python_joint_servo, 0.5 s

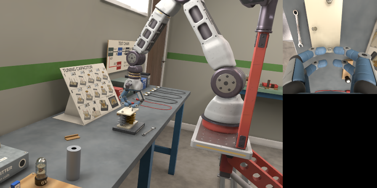R joints 10 28 123 1 28 -11, 691 -79 93, 1 0 -100, 100 1 1, 16, tips 19 -16 131, 18 16 131, -18 15 130, -18 -15 130. Torso joints 482. Base. Camera 282 1070 442, 29 -93 -22, -94 -32 9
arm.servo_j([0.178, 0.495, 2.147, 0.012, 0.494, -0.196])
arm.gripper.move(0.016)
arm.move_thumb(0.019, -0.016, 0.131)
arm.move_index(0.018, 0.016, 0.131)
arm.move_middle(-0.018, 0.015, 0.130)
arm.move_ring(-0.018, -0.015, 0.130)
torso.move(0.482)
base.move(0.000, 0.000, 0.000)

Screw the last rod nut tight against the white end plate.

arm.servo_j([0.143, 0.517, 2.102, -0.002, 0.517, -1.346])
arm.gripper.move(0.015)
arm.move_middle(-0.018, 0.015, 0.131)
